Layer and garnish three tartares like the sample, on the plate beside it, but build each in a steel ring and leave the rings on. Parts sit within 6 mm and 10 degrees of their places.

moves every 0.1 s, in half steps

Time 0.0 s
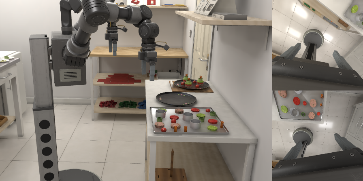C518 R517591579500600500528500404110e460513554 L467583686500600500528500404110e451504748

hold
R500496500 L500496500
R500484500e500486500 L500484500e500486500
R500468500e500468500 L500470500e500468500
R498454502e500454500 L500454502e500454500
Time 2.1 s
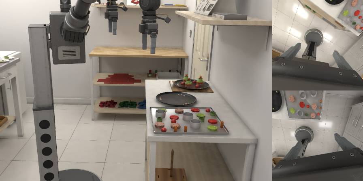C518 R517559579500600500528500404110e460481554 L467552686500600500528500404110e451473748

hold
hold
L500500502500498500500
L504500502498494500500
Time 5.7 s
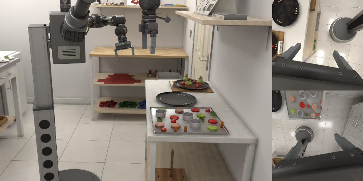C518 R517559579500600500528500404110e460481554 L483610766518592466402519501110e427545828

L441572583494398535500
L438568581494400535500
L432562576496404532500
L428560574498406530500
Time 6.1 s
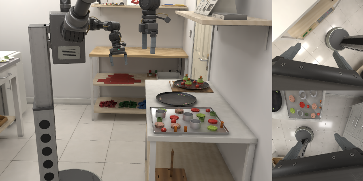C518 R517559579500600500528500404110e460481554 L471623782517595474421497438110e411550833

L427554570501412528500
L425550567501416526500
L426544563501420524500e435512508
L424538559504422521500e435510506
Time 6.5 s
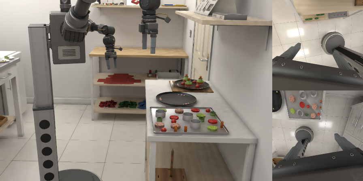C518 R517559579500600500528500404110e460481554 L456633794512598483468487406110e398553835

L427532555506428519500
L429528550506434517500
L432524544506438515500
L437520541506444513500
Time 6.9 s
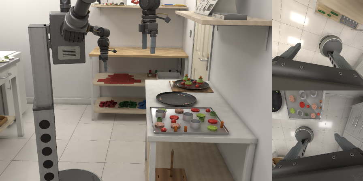C518 R517559579500600500528500404110e460481554 L443638804508599491514490401110e387553836

L441516537506448513500
L447512534507454511500
L454510529507460509500
L459508523505468507500
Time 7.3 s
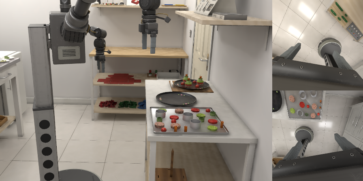C518 R517559579500600500528500404110e460481554 L433641810502600497543496410110e380551836

L466506518505472505500
L472504515503478504500
L480502512504484502500
L489500509502490502500
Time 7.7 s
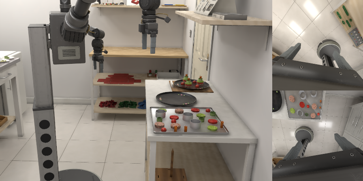C518 R517559579500600500528500404110e460481554 L428641813500600500555499416110e376550835

L496500503
hold
hold
hold
B500500496
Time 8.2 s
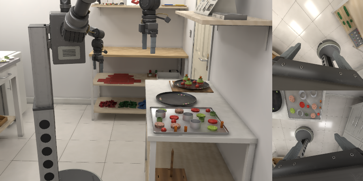C518 R517559579500600500528500404110e460481554 L427641813500600500557500418110e376550835

B500500490
B500500482
B500500475
R499500496 B500500468
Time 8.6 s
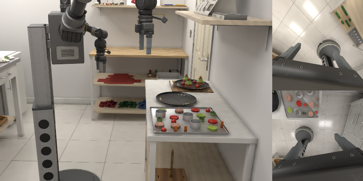C518 R511559573500600500523500403110e455481551 L435642811500600500552500414110e383550836

L502500498 B500500462
B500500456
B500500450
B500500445
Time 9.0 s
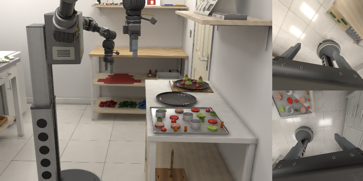C518 R497559557500600500510500401110e439481543 L452642804500600500540500409110e403550835

B500500439
R498500498 L500498498 B500500433
B500500430
L500498498500502500500 B500500426
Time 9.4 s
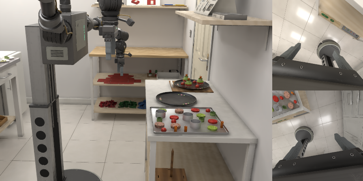C518 R473559539500600500491500400110e414481536 L476641789500600500522500403110e432550830

B500500422
B500500417
R498500500 L500500500 B500500415
B500500414
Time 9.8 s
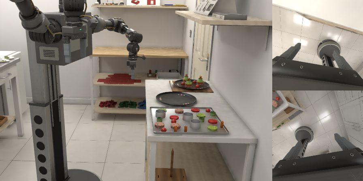C518 R444559524500600500471500404110e382482534 L497641769500600500501500400110e467550816

B500500411
B500500409
L500500500 B500500409
B500500409
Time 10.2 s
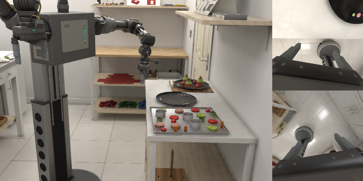C518 R399559515500600500445500417110e347482540 L520641734500600500473500404110e500550791

B500500409
B500500411
B500500413
B500500414
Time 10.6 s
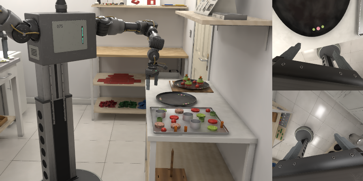C518 R359559517500600500426500433110e314482555 L531641699500600500450500414110e526550759

B500500417
B500500419
B500500423
B500500427
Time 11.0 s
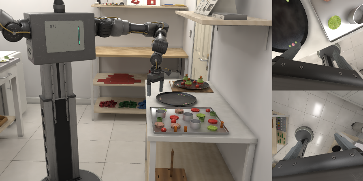C518 R328559526500600500414500449110e289482575 L533641671500600500433500425110e542550725

B500500431
R502500500 L500500502 B500500436
B500500441
B500500448
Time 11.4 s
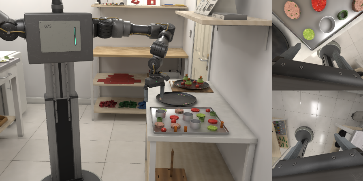C518 R299559542500600500405500468110e273482595 L530641641500600500420500441110e549550696

B500500453
B500500459
L502500502 B500500465
R502500500 B500500472
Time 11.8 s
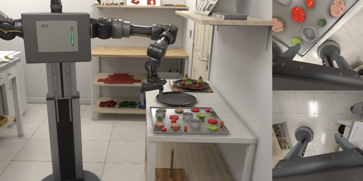C518 R286559552500600500403500478110e264482610 L525641627500600500414500449110e550550677

B500500479
R502498498 B500500486
R502498498 L500500502500498500500 B500500493
B502500499
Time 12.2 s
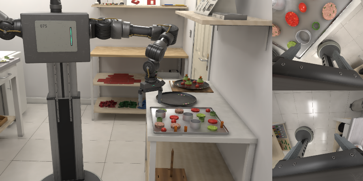C518 R281559556500600500402500482110e262481615 L523641621500600500412500452110e550550670

B508500505
B517500510
B526500516
B535501521
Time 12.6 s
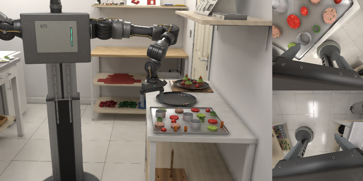C518 R286559547500600500402500479110e264481607 L526641618500600500414500450110e552550668

R503504488 L503502494 B543501527
R505502493 B549501530
B555502532
B562502537
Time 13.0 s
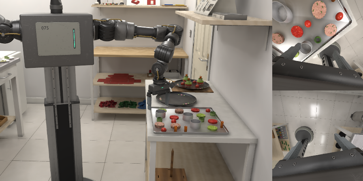C518 R303559517500600500404500470110e275481577 L535641611500600500418500442110e556550662

L502502500 B566502539
B571503541
B572503544
B575503545
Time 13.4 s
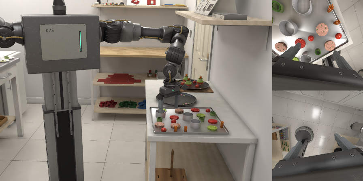C518 R326560484500600500408500461110e293481537 L547641602500600500425500434110e562550655

B576503544
B575503544
B573503543
B570503541
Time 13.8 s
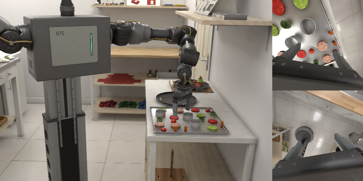C518 R358559447500600500414500449110e319481496 L562642592500600500434500425110e571550647

B567503540
B562503536
B557502533
B550502528
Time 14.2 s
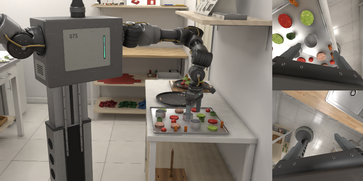C518 R389559420500600500420500440110e345481464 L576642587500600500443500418110e579550642

B543502524
B535501521
L498498502 B527501514
R493498505 B519501510
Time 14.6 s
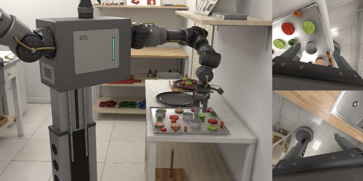C518 R408559405500600500424500435110e361481447 L585642583500600500448500415110e584550639

B510501506
B503501506
B499501515
B499501530
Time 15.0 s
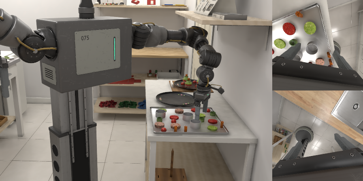C518 R413559403500600500426500433110e365481444 L585641585500600500450500413110e584550639

R502498502 L500500504 B500501545
R508498501 B500501557
R510500499 B500501566
B500501572
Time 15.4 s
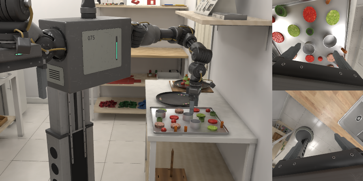C518 R441559400500600500438500422110e383481433 L580642609500600500465500406110e570550660

L498498504 B500501577
R498498502 B499501579
B499501579
B500501576
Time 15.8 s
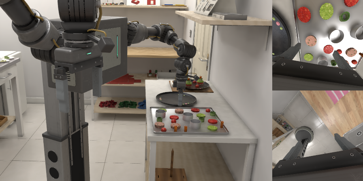C518 R476559404500600500456500410110e413481423 L565641638500600500487500401110e545549685

B500501569
B499501561
R498500498 L500500498 B499501550
R494500497 B499501538
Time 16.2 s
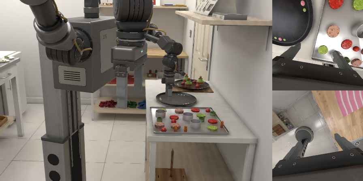C518 R501559411500600500472500404110e437481420 L551642657500600500503500400110e521550701

B500501524
L500500496
R499502496 L502498496
hold
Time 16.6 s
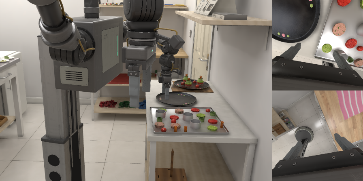C518 R505559412500600500475500403110e443481420 L548641659500600500506500400110e515550704

R496500498 L500498498
hold
hold
hold
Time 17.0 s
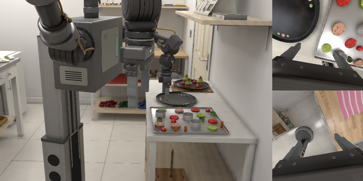C518 R504559412500600500474500403110e443481420 L548641659500600500506500400110e516550704

hold
L500500500
hold
hold
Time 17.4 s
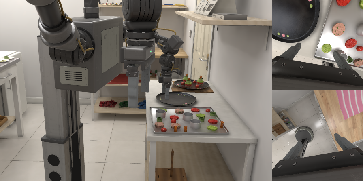C518 R505559412500600500475500403110e443481420 L548641659500600500506500400110e516550704

L496504485500514500500 B500500500
L492508469500528500460
L485512446500536500460
L480516433500536500461
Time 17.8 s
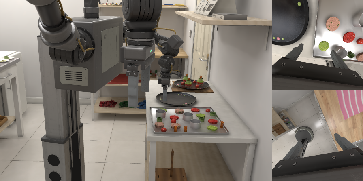C518 R505559412500600500475500403110e443481420 L546643652500600500488500401086e519552702

L477520423500536500500
L476520416500538500500e566536454
L476520416500538500500e573530447
L479518423500536500500e574520443
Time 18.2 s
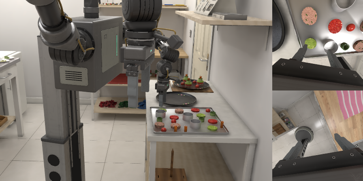C518 R505559412500600500474500403110e443481420 L542647636500600500464500407068e531559694

L482516435500536500500e565512446
L484512448500536500500e554506450
L487510462500536500500e543500461
L491506473500534500500e532498472
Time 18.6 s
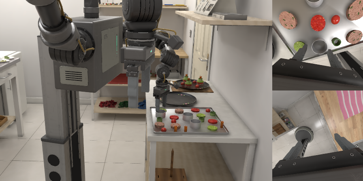C518 R505559412500600500475500403110e443481420 L539649627500600500445500417068e543561684

L496504485500522500500e520494484
L499500496500510500500
hold
hold
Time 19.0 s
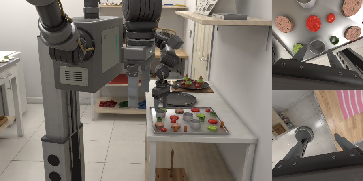C518 R505559412500600500475500403110e443481420 L539650626500600500436500423068e545560681

L500500500
L500510500
L500524500
L500534502500500500497
L500532502
